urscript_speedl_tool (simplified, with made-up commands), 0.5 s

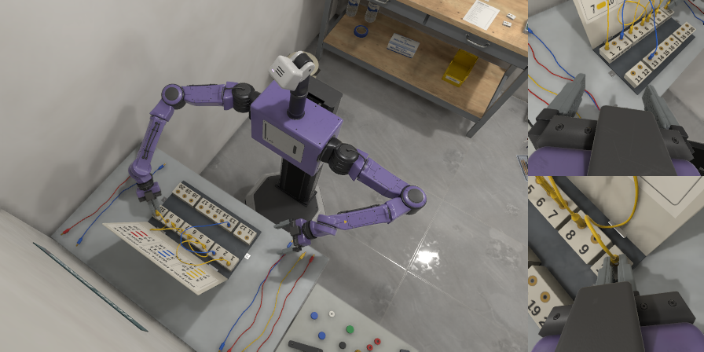R -456 1569 598, 22 78 -59, -93 -2 -36, 11. L 77 1421 425, -79 61 -8, -9 1 100, 94. Base. Camera 2477, 1 90 44, 100 -1 0

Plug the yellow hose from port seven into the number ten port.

right: speedl(in_tool([0.018, 0.003, -0.018, -0.01, 0.05, 0.00]), a=5)
right: rq_move(183)
left: speedl(in_tool([0.000, 0.000, 0.000, 0.00, 0.00, 0.00]), a=5)
left: rq_move(0)
set_base([0.000, 0.000, 0.000])
